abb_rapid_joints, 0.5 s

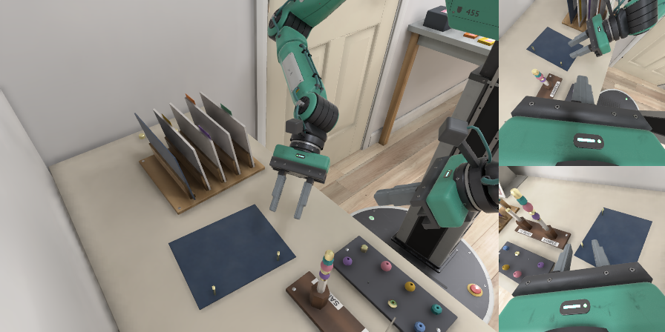R joints 14 43 -55 114 -2 -42 -132, 527 -138 108, 73 36 -58, 44 -90 1, 40. L joints 91 36 -128 119 34 -12 -138, 462 10 219, 14 -73 -67, -98 -18 0, 0. Torso joints 767. Base. Camera 851 151 617, -46 -58 -67, -77 64 -2
T_ROB_R: MoveAbsJ [14.2,42.8,-54.8,113.9,-1.8,-41.6,-132.4], vmax, fine, tool0;
T_ROB_R: g_MoveTo 39.6;
T_ROB_L: MoveAbsJ [91.4,35.7,-128.1,119.2,33.9,-11.9,-137.7], vmax, fine, tool0;
T_ROB_L: g_MoveTo 0.0;
Set_torso [767.3];
Set_base [0.0,0.0,0.0];

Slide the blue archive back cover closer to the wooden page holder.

T_ROB_R: MoveAbsJ [13.4,40.7,-55.2,109.1,-4.2,-38.2,-131.5], vmax, fine, tool0;
T_ROB_L: MoveAbsJ [91.5,35.7,-128.0,119.3,34.0,-12.0,-137.6], vmax, fine, tool0;
T_ROB_L: g_MoveTo 0.3;
Set_base [-0.1,0.1,0.0];
